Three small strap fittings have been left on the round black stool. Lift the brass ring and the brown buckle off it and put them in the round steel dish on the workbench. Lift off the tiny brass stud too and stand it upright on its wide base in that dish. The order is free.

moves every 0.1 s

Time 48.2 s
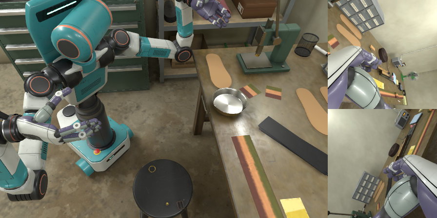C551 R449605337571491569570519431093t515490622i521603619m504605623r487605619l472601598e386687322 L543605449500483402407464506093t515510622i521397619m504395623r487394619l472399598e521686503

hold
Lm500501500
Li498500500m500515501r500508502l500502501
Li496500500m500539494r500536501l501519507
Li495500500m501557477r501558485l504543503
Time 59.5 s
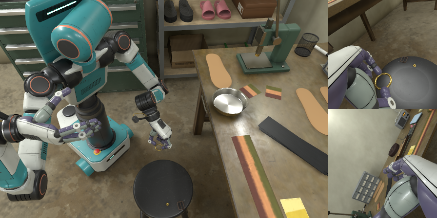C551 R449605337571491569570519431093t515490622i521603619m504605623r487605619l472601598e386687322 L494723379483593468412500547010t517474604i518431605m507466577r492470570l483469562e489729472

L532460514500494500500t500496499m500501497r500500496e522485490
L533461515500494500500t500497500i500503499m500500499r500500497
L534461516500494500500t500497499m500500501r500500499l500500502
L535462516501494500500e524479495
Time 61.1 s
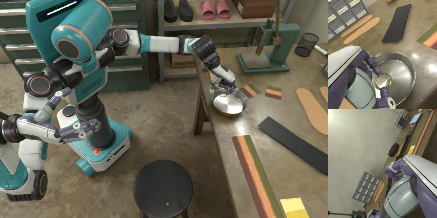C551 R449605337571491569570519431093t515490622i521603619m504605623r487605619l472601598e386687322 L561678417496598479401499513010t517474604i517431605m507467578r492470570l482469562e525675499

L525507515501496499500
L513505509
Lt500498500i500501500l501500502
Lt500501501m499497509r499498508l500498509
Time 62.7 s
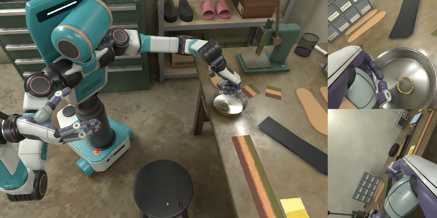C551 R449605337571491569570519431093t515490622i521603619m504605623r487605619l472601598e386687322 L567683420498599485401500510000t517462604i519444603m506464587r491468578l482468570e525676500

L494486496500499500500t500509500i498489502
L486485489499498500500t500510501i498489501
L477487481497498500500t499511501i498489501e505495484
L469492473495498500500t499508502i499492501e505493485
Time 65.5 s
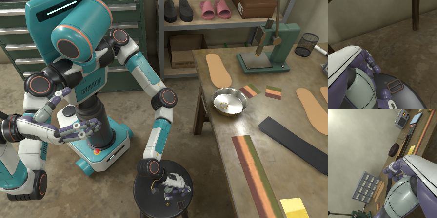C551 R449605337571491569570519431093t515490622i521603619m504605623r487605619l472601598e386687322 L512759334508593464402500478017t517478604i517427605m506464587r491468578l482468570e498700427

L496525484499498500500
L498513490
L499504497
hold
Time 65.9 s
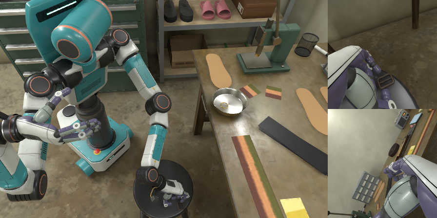C551 R449605337571491569570519431093t515490622i521603619m504605623r487605619l472601598e386687322 L511764330509593463403500477017t517478604i517427605m506464587r491468578l482468570e491702422

hold
L509508501502499500500
L517516501504499501500
L514519501504499501500
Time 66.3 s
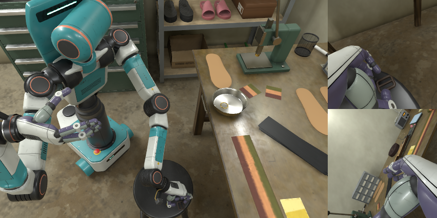C551 R449605337571491569570519431093t515490622i521603619m504605623r487605619l472601598e386687322 L516769330508594467403500475017t517478604i517427605m506464587r491468578l482468570e489702420

L508517501503499500500
L503513501
L501509501
L500505501
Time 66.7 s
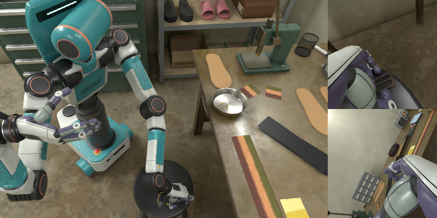C551 R449605337571491569570519431093t515490622i521603619m504605623r487605619l472601598e386687322 L518774331509595469403501475017t517478604i517427605m506464587r491468578l482468570e485703417

hold
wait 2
Lt500498500i500501501
Lt501495500i500504501
Li500504500
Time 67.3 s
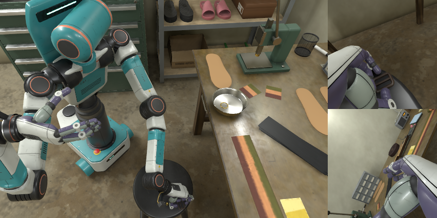C551 R449605337571491569570519431093t515490622i521603619m504605623r487605619l472601598e386687322 L518774331509595469403501475013t517475604i517429605m506464587r491468578l482468570e485703417

Li500505500
Lt499500500i499500500
Li500502499m500500499r500501498l501500500
Lt500498499i501504499m501502496r500501496l501501496
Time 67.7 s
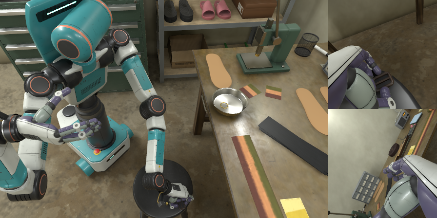C551 R449605337571491569570519431093t515490622i521603619m504605623r487605619l472601598e386687322 L518774331509595469403501475012t517474604i517430605m506464586r491469578l482468570e485703417

L499499500
L499495500t501497499i501504499m500502496r500501496l502501496
L500492500m500502496r500501496l502500496
L501490500i500502500m500502496r500501496
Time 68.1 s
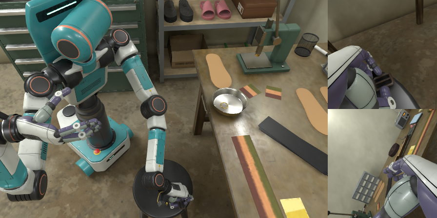C551 R449605337571491569570519431093t515490622i521603619m504605623r487605619l472601598e386687322 L517772331509595469403500475008t518473603i518433604m507467580r491470573l483469564e486702418

L500488500t500498500m500500497r500501496l500500498
L500485500i500502500r500501496
L500483500i500503499m500499499r500500497l500500501e511493502
L500484500
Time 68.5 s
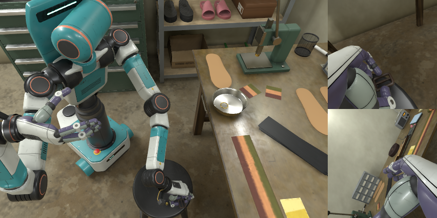C551 R449605337571491569570519431093t515490622i521603619m504605623r487605619l472601598e386687322 L518766331509595469403501475008t518473604i518432605m507467578r492470570l483469562e490701419

L500490500
hold
L500499501
hold
hold
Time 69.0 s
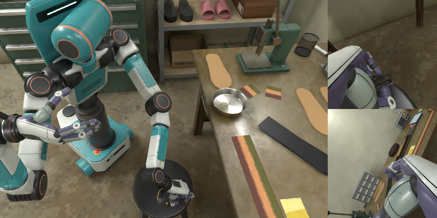C551 R449605337571491569570519431093t515490622i521603619m504605623r487605619l472601598e386687322 L518764331509595469403500475008t518473604i518432605m507467578r492470571l483469562e491700420

L500483500500503500500e512491504
L500465500500506500500e523485509
L500452500500508500500e526482513
L500449501500510501500e526481513
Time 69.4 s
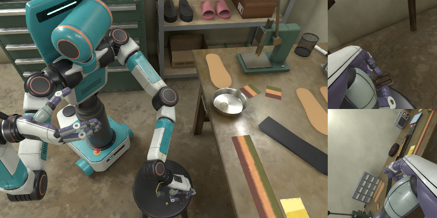C551 R449605337571491569570519431093t515490622i521603619m504605623r487605619l472601598e386687322 L517752331506595468402501482008t518473604i518433605m507467578r492470571l483469562e499695423

L500446506500511501500e528479516
L499447513500510500500t499497499i501504499e528480520
L499450520500510500500i501505498m500500499r500500498l501500500e528481524
L500453526500510500500m500500498r500500497e527482528
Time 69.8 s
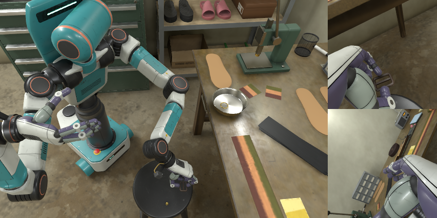C551 R449605337571490569570519431093t515490622i521603619m504605623r487605619l472601598e386687322 L517726338500594467400500500008t517473604i518433605m507467577r492470570l483469562e511686432

L502455531500510500500t500496499i501506498m500500497r500500496l501500499e526482532
L504457533501510501500m500501497l501500498e524482534
L507459535501510501500t500496498r500500496e522482537
L509461537500510500500m500500498r500500496e520483540
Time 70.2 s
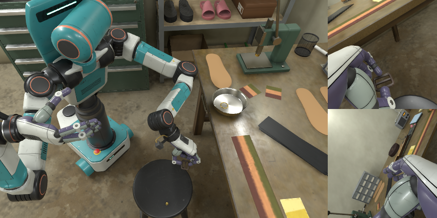C551 R449605337571491569570519431093t515490622i521603619m504605623r487605619l472601598e386687322 L519708352495595468401500515008t517473605i518433605m507467574r492470567l483469559e522678447

L511463539500510500500e518483543
L514465539500510501500e515483545
L518467539500510501500e512483547
L521469540501510500500i500505498
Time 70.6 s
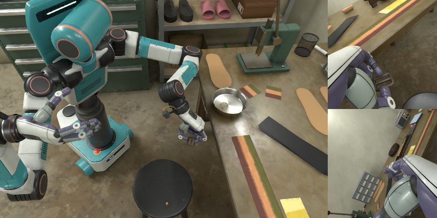C551 R449605337571491569570519431093t515490622i521603619m504605623r487605619l472601598e386687322 L525693370490595469405500530008t517473604i518433605m507467573r492470567l483469559e529670467

L524471539501510500500t500497499i500504498m500500501
L527474539500510500500m500500503r499500500l500500503
L530477539501510500500m500500504r499500501
L532480538502510500500r500500502l500500504
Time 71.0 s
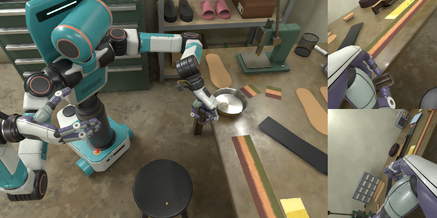C551 R449605337571491569570519431093t515490622i521603619m504605623r487605619l472601598e386687322 L538682387486595472411500545008t517473605i518433605m507467576r492470568l483469561e529665488

L535483537503510499500m500500502r500500501e494487539
L537487537504510498500
L538491537504510497500
L538496536504510497500i501505498m500500499r500500498l501499500
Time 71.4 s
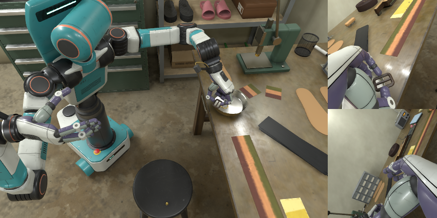C551 R449605337571491569570519431093t515490622i521603619m504605623r487605619l472601598e386687322 L554677404485597479418500558008t517473605i518433605m507467577r492470570l482469562e526661503

L537500536503510497500t500496498m500500498r500500497l501500499
L535503535503509498500m500500497r500500496l501500498
L529506529502508498500
L521507522501506499500m500500498r500500497
